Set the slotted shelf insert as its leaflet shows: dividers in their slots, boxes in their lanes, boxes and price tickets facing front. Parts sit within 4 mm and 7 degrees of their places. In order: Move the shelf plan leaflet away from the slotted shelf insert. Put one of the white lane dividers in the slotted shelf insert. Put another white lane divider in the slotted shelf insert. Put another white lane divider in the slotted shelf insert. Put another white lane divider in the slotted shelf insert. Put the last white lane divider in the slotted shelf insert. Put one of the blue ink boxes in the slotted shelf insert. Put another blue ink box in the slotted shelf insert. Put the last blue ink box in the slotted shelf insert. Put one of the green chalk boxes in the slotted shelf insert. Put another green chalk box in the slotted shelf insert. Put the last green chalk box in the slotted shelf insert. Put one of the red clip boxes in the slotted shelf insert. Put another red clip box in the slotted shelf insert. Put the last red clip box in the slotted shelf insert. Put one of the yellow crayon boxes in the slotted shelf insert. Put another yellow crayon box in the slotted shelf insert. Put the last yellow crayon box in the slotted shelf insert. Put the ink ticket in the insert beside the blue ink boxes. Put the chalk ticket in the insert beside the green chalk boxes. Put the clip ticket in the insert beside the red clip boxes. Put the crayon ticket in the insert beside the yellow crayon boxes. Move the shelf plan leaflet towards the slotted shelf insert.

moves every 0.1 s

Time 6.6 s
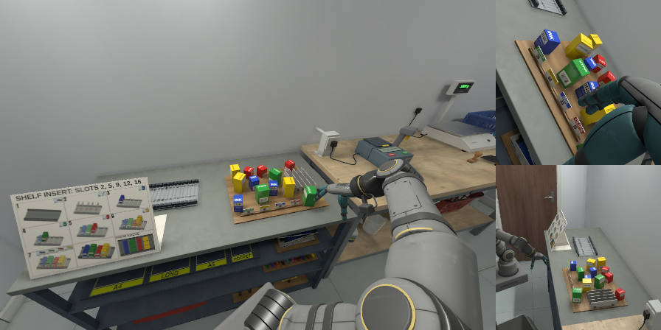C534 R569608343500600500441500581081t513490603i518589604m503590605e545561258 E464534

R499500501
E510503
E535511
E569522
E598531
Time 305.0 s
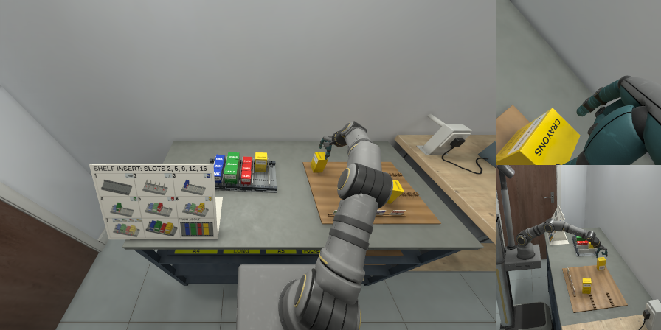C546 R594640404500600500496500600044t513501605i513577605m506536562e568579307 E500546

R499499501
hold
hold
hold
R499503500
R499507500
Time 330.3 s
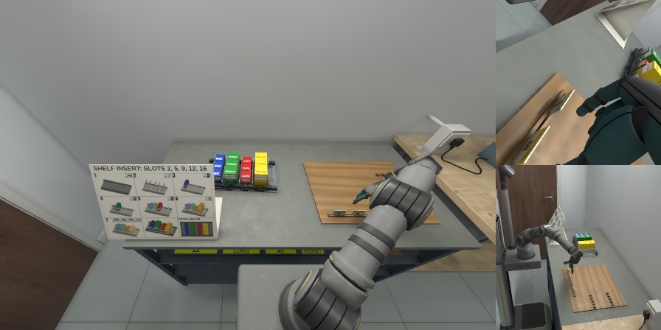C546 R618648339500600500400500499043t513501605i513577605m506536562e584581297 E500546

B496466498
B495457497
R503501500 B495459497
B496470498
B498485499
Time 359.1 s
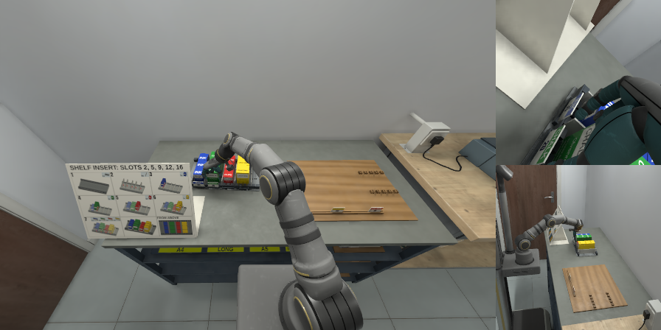C546 R464651372501600494400501504035t512507605i513572605m505538553e523580310 E500546

R555474489m500499504
R567485485500499500500m500499506
R574494483t501500500m500499506
R576497483500499499500m500500505e528475479
R577498483
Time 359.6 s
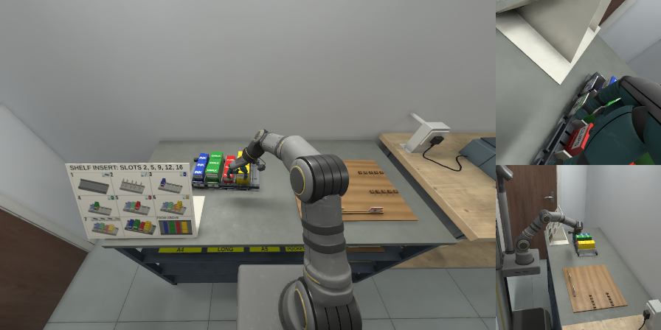C546 R495643366501600495400501504034t513507605i513572605m505536561e537566302 E500546

R577499483501499499500m500500502
R577500483
R577500484500499500500m500500501
R577500484500499500500
R577501484
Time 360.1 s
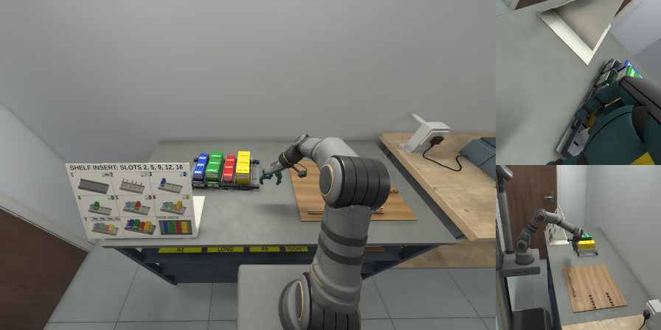C546 R530643359500600497400500503034t513507605i513572605m505536562e548560294 E500546

R577501483
R577501483500499500500
R577501484
R576502484500499500500
R575503484
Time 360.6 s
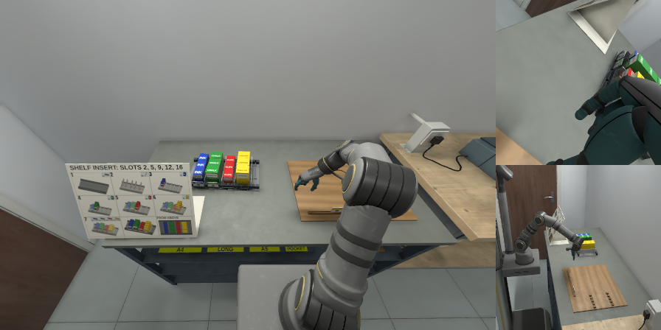C546 R564644351500600498400500502034t513507605i513572605m505536562e558561293 E500546

R575503483500499499500
R576503484501499499500e527517508
R576504484e529521509
R575505484
R574506484500500500500
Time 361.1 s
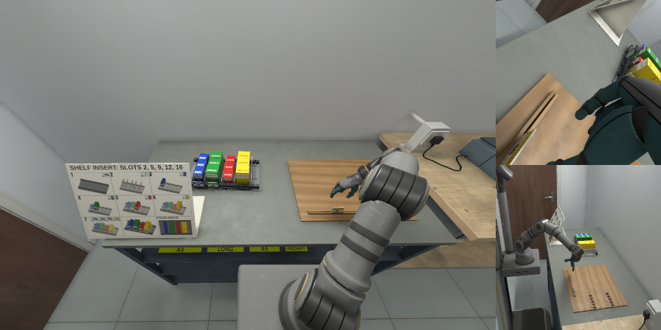C546 R598645344500600499400500501034t513507605i513572605m505536562e571569296 E500546

R570509485501499500500
R561512486
R540509491
R518505496
hold
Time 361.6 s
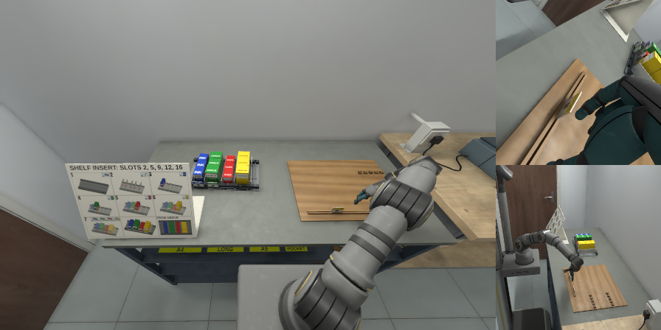C546 R618649339500600499400500500034t513507605i513572605m505536562e584582297 E500546

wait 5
R499500501
hold
hold
R499499500
hold
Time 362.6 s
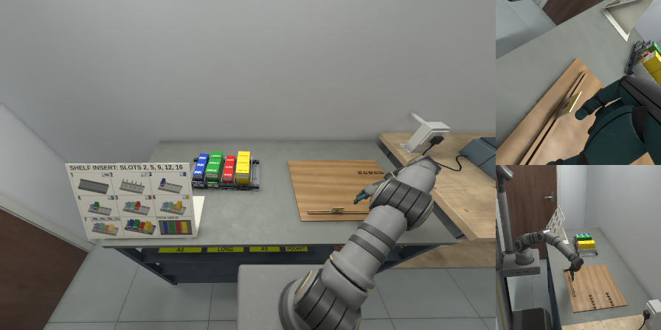C546 R618649339500600499400500500034t513507605i513572605m505536562e584582297 E500546

hold
B500496500
B499483501
B499468501
B498457501
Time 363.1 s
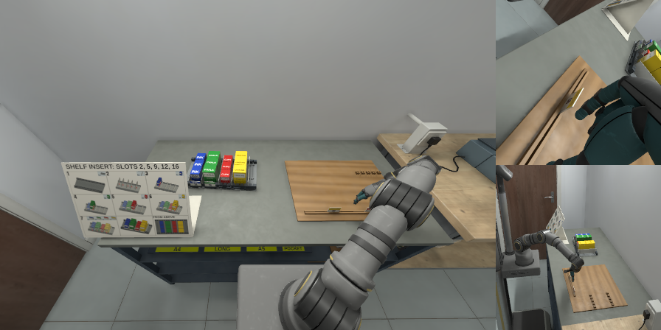C546 R618648339501600499400501500034t513507605i513572605m505536562e588582297 E500546

B498457502
B498465502
B499481501
hold
hold
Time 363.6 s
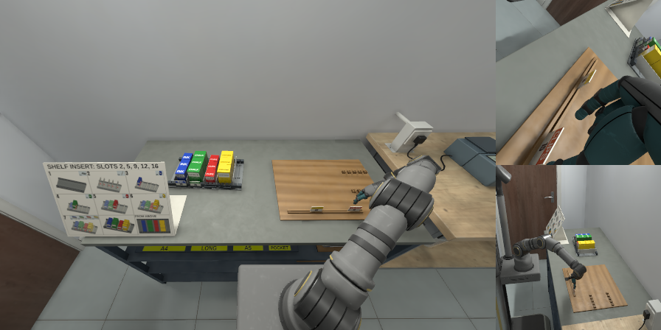C546 R617649339500600499400500500034t513507605i513572605m505536562e583582297 E500546

hold
hold
hold
hold
R498507500t500498500i500501500
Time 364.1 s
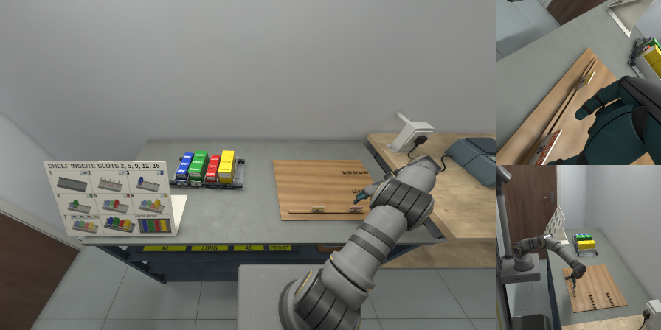C546 R618649339500600499400500500034t513507605i513572605m505536562e584582297 E500546

R496513501i500502500
R496512501
hold
hold
hold
R500503502497500500500
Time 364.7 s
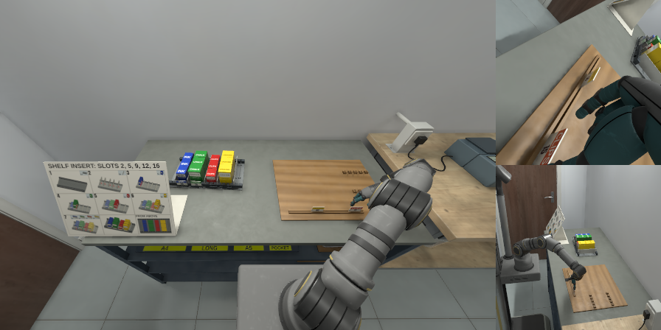C546 R617653340500600499400500500037t513506605i513574605m505536562e584582297 E500546

R499507504495499500500
R499512504495499500500
R500514502
R500514500
R500511500
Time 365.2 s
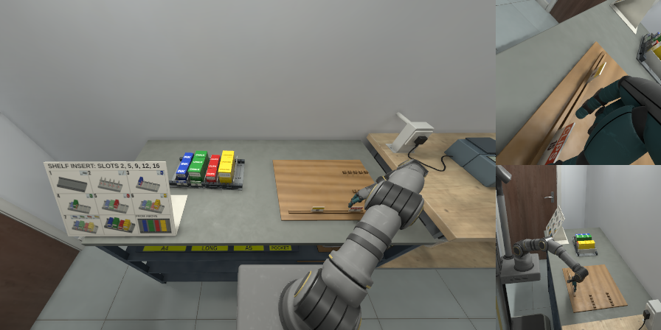C546 R616657340500600494400500499037t513506605i513574605m505536562e585587300 E500546

R500507500
hold
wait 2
R500500501
hold
R501500501
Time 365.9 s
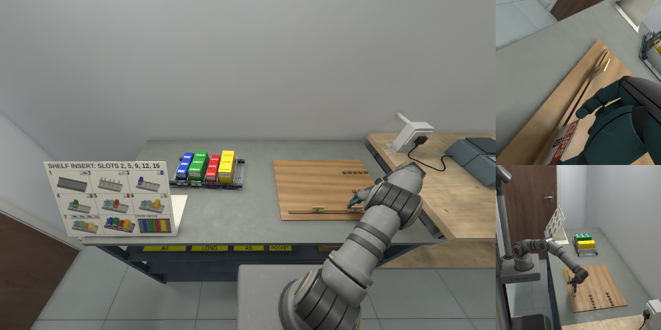C546 R617659341500600494400500499037t513506605i513574605m505536562e585588300 E500546

R501500501
R500500501500501500500
hold
hold
Rt500502500i500497500
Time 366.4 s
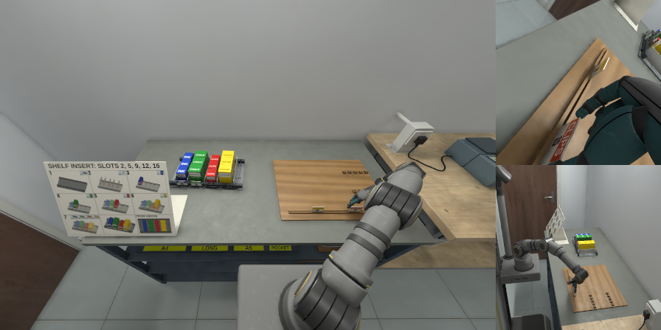C546 R617660341500600494400500500037t513506605i513574605m505536562e585588300 E500546

Rt500504500i500495500
Ri500495500
Rt500504500i500495500
Ri500495500
Rt500502500i500497500
Rt500504500i500495500m500500498
Rm500500497
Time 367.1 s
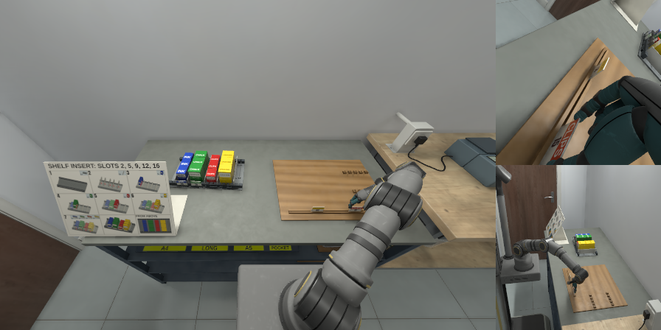C546 R617660341500600494400500500031t513508605i512568605m505536561e585588300 E500546

Rt501506500i501495500
Ri501495500m500500497
Rt500506499m500500497
hold
Rt500507499i501492499m500500498
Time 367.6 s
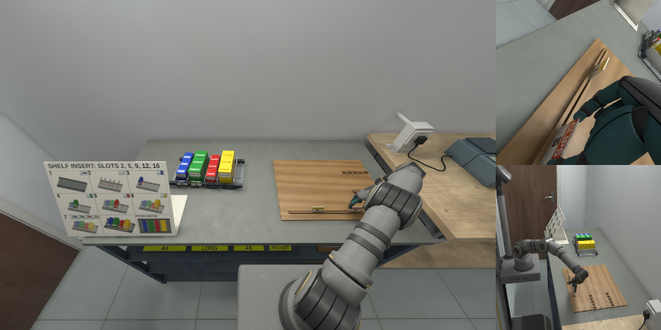C546 R617660341500600494400500500030t513509604i513568606m505537557e585588300 E500546

R500500499502500500500t501510499i501489498m500500498
R500499498504500500500t501511499m500500498
R500499498t501513499i501488499m500500498
Rm500501498
hold
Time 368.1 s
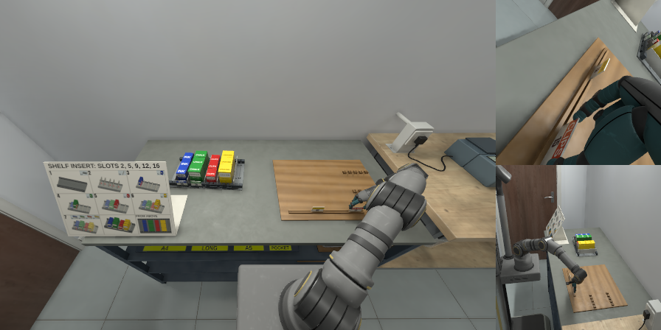C546 R617659340500600498400500500030t513510604i513567606m505537554e585586299 E500546

hold
R499484501
R494469501
R473463505
R449470509
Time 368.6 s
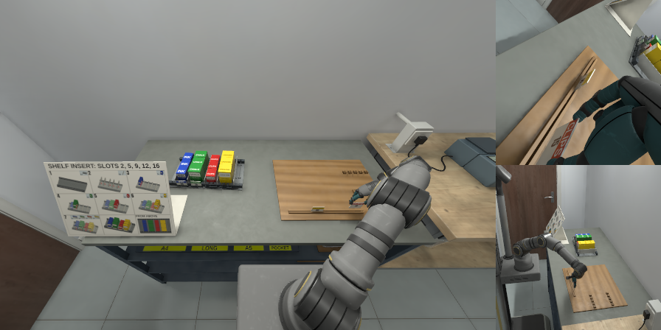C546 R614651341500600498400500500030t513510604i513567606m505538554e582581298 E500546

R432479513
R425486513500501501500
R424490514
R423493514
R423494514
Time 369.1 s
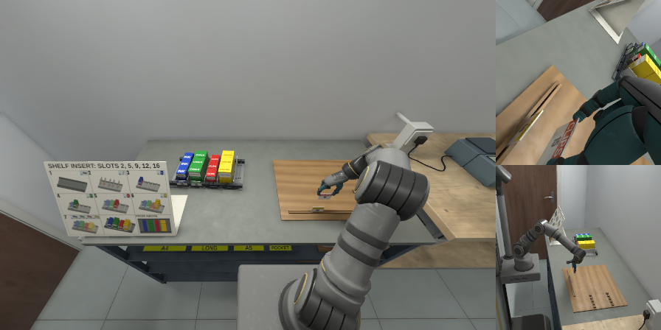C546 R578644348500600498400500501030t513510604i513567606m505538554e566564294 E500546

R423495513500501500500e468483493
R423496513
R423498514500501501500
R424498514500501501500
R424499514
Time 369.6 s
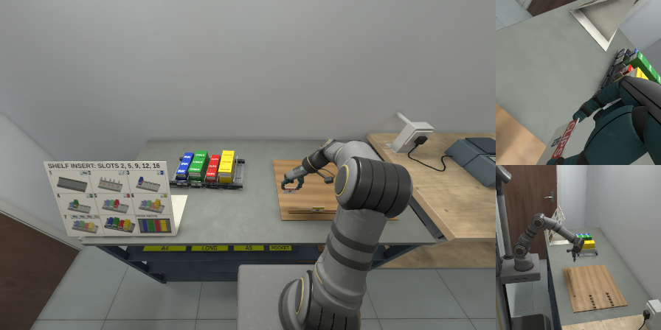C546 R543643354500600498400500502030t513510604i513567606m505538554e553559291 E500546

R424499514
R423500514500501501500
R424501514
R424502513
R424503514501501501500
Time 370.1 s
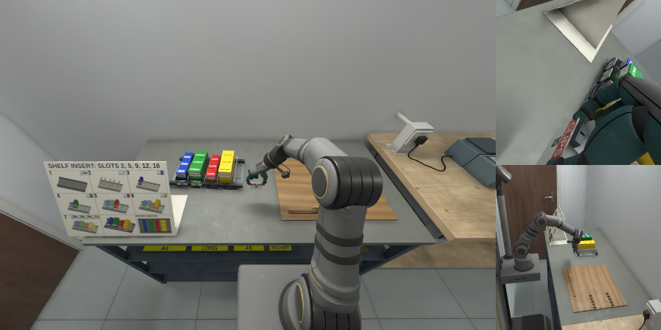C546 R508644360500600498400500503030t513510604i513567606m505538554e544559294 E500546

R424504514
R424505514
R425506514501501500500
R426509514
R430512514501502501500e464528519
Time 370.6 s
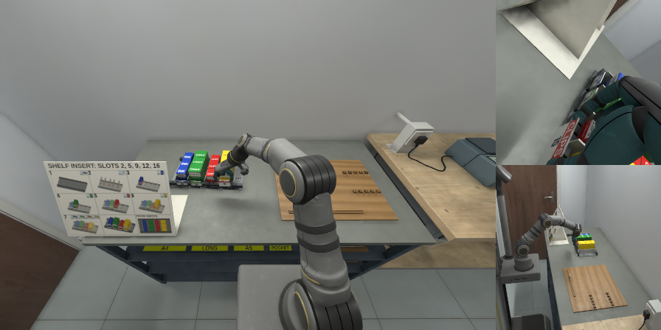C546 R477646365500600498400500504030t513510604i513567606m505538554e532567303 E500546

R442516512
R457518509
R477513505
R491507503
hold
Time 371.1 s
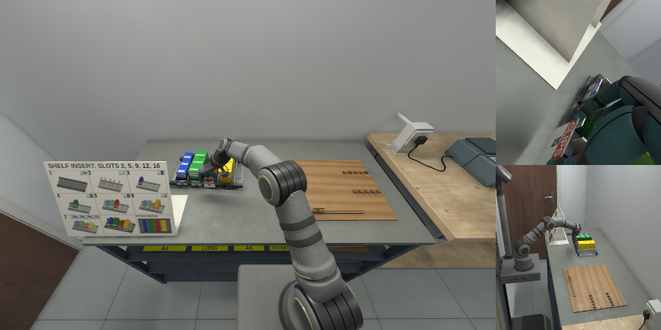C546 R459652368499600498400499506030t513510604i513567606m505538554e522577308 E500546

hold
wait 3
R502499500
R503498500
Rt502512499i500488498m500500499
hold
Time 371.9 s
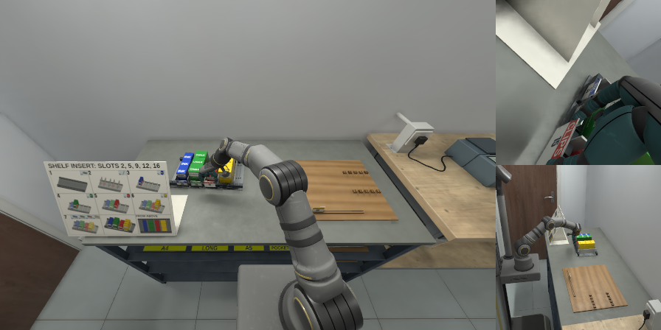C546 R459652369499600499400499506030t514509604i513567605m505538553e523577308 E500546

hold
R501500500
R501502501501500501500
R501503502503500503500
R501504503504500504500
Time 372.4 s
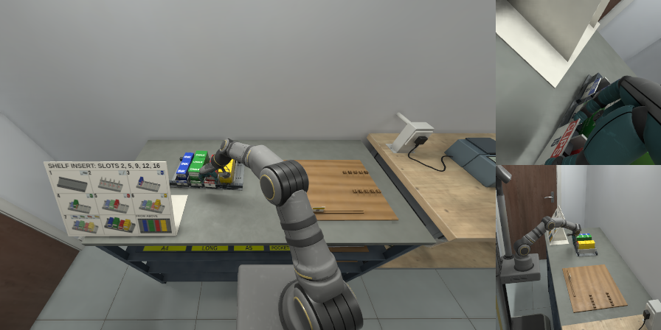C546 R459653369497600501400497506030t514509604i512567605m506538553e523577308 E500546

R502504504505500504500
R502505504505500503500t499512499
R502505504505500503500
R501504504505500503500
R501503505
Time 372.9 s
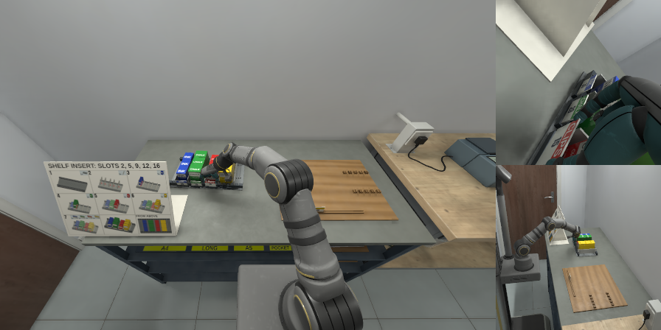C546 R459655371492599508400492505030t513509604i512567605m506538553e526576308 E500546

R501502505
R501502504499500501500
R502503503498500501500
R503503501497500500500
R503502501497500499500
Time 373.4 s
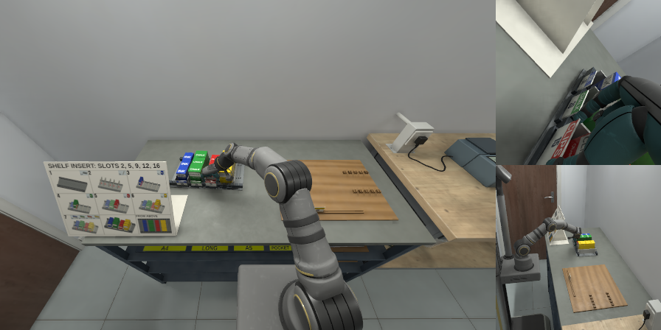C546 R460657372491599506401491505030t513509604i512567605m506538553e526579310 E500546

R501501502495500497500
R499502502493499495500
R498504503493499495500
R498505503493500496500
R499506502494500497500
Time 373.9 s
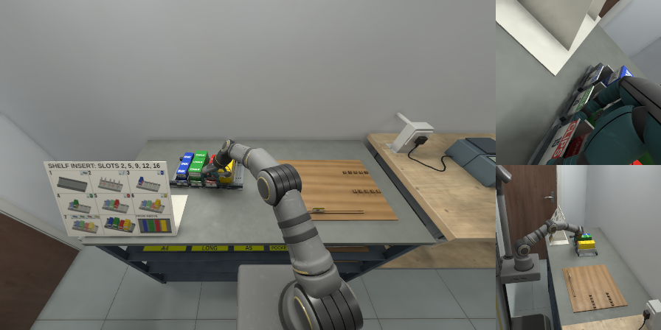C546 R459658373498600496400498505030t513509604i512567605m506538553e522584312 E500546

R500504501496500498500
hold
hold
hold
Rt499507500i501494500
Rt500501500i500499500
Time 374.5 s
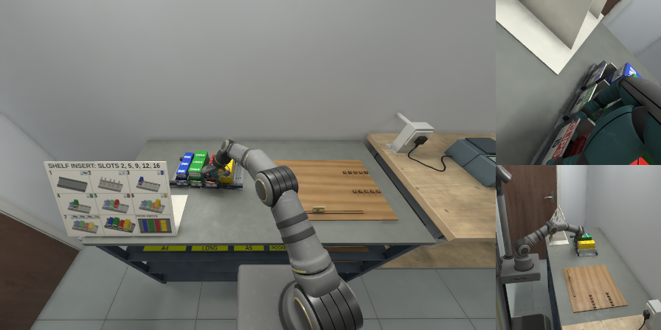C546 R459659373499600494400499505031t513509605i512567605m505538553e521587313 E500546

Rt500499500i500501500
Rt500498500i500501500
Rt500498500i500502500
Rt500498500i500502500
Rt500498500
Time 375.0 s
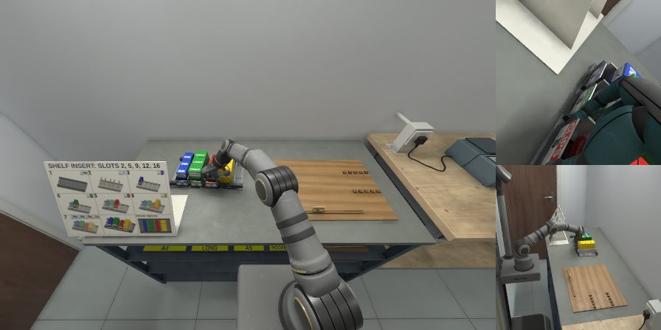C546 R459659373499600494400499505034t514507605i512569605m505538553e521587313 E500546

Ri500502500
hold
hold
Ri499501500
hold
R501493500
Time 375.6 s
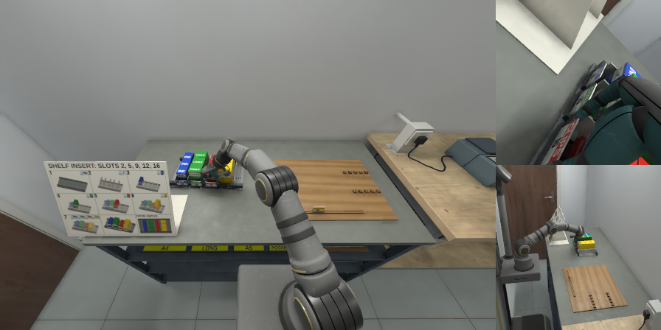C546 R459659373499600494400499505037t514505605i512571605m505538553e521587313 E500546

R501478500
R507465498t500501500
R521460494i500499500
R540467489i501500500m500499503
R557479485499499500500m500499506
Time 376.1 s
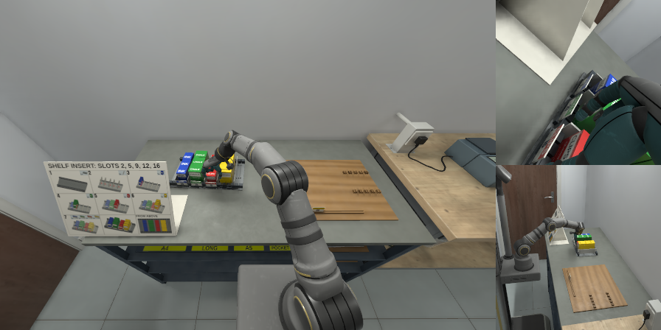C546 R466647372499600494400499505036t514506605i512571605m505537553e525577309 E500546

R568490482t499501500m500499507
R573496480498498499500m500500505e530471480
R574499479m500500504e527476480
R574500479t500501500e525480481
R574501480499499500500
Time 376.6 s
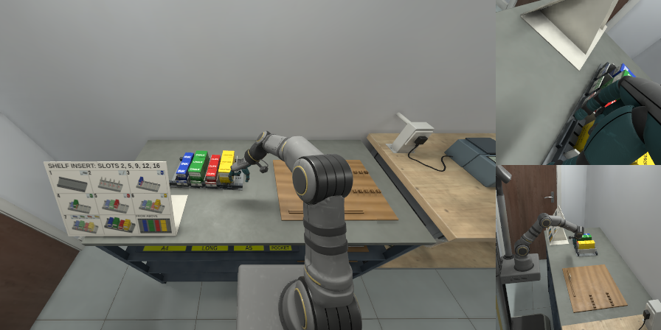C546 R497644363499600493400500504035t513506605i513571605m505536561e539564300 E500546

R574502480498499500500
R573503480498498500500
R573503480
R574504480
R574504480498499499500
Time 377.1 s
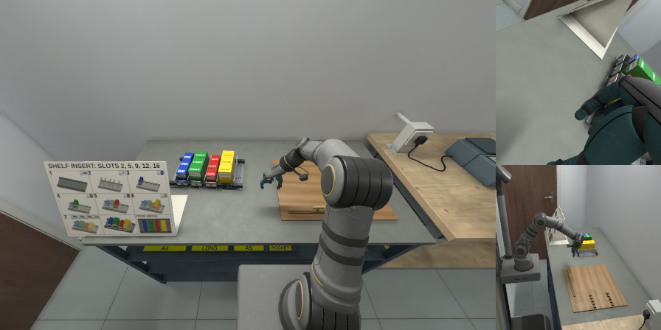C546 R530645354499600492400499502034t513507605i513571605m505536562e549559293 E500546

R574506480
R574507480498498499500
R572508480
R570509481
R563511483499499500500
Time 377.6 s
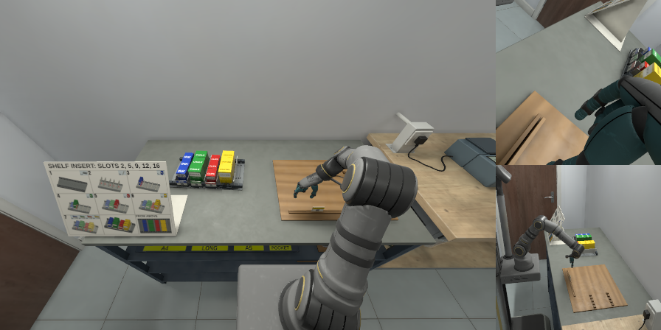C546 R563648345500600490400500501034t513507605i513571605m505536562e559561293 E500546

R551514486
R536513490
R519509495
hold
hold
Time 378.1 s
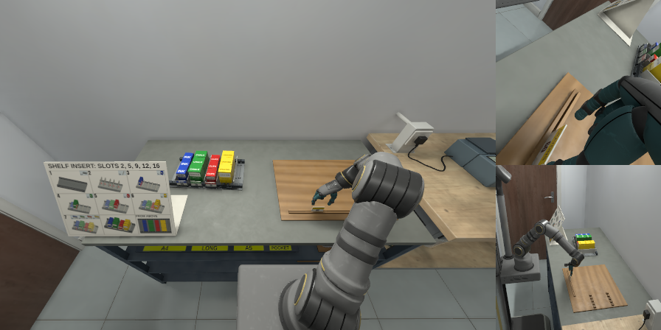C546 R577653341500599490400500500034t513507605i513571605m505536562e566565295 E500546

hold
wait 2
R499500500
R498500500
hold
hold
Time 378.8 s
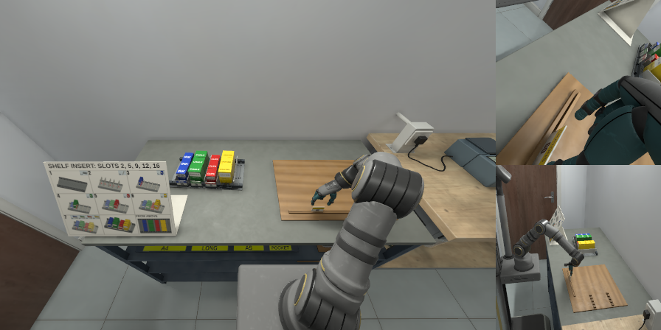C546 R577653341500599490400500500034t513507605i513571605m505536562e565565295 E500546

hold
R500503499502500500500t500498500i500502500
R499507498505500500500
R499511499
R499513500e499503504
R500513501
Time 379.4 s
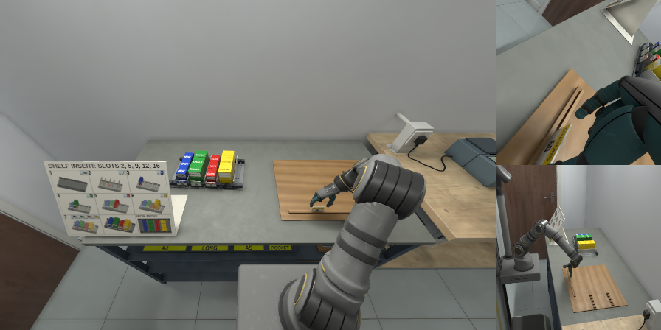C546 R577656341500600494400500500037t513505605i513573605m505536562e566565295 E500546

R500511500
R500507500
hold
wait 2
Rt500502500i500498500
Rt500504500i500496500
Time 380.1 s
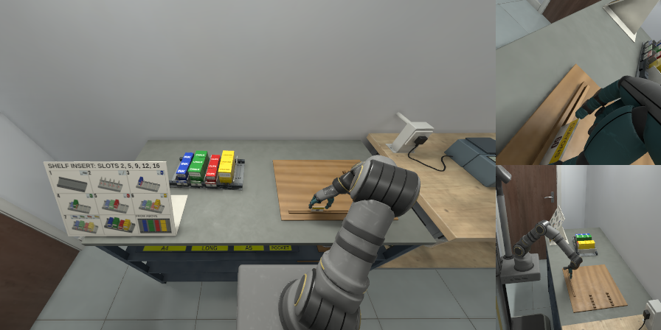C546 R577659341500600494400500500037t513505605i513573605m505536562e566566296 E500546

Rt500504500i500495500
Rt500504500i500496500
Rt500504500i500495500
Rt500501500i500498500
Rt500504500i500495500m500500498
Rm500500497
Rt500506500i500494500
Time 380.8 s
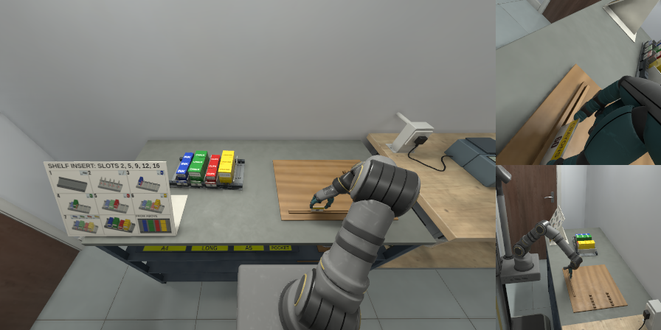C546 R577659341500600494400500500031t513509605i512568606m505536560e566566296 E500546

Rm500500497
Rt500507499
Rm500500498
Ri501494499m500501498
hold
